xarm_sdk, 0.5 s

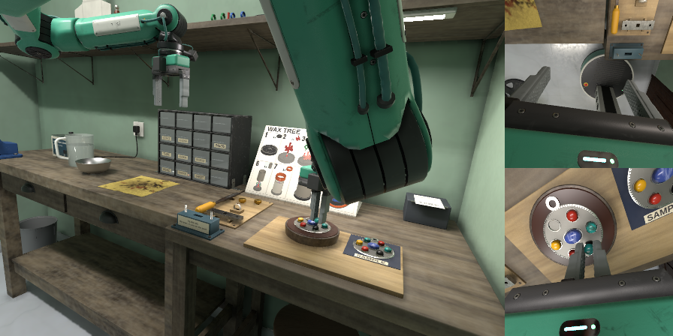R 620 -139 73, 0 0 -100, -11 -99 0, 13. L 477 278 328, 0 0 -100, 0 -100 0, 110. Base. Camera 5 -398 318, 77 60 -20, 62 -78 7
right.set_servo_cartesian([619.7, -139.4, 73.1, -179.9, 0.2, -6.5])
right.set_gripper_position(98)
left.set_servo_cartesian([477.4, 278.2, 328.1, 179.9, 0.1, 0.0])
left.set_gripper_position(850)
base.move(0.0, 0.0, 0.0)

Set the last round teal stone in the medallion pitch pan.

right.set_servo_cartesian([660.7, -98.6, 74.5, -180.1, -0.4, 0.1])
right.set_gripper_position(0)
left.set_servo_cartesian([476.7, 278.5, 328.3, 179.9, 0.1, 0.0])
base.move(-0.1, 0.0, 0.0)
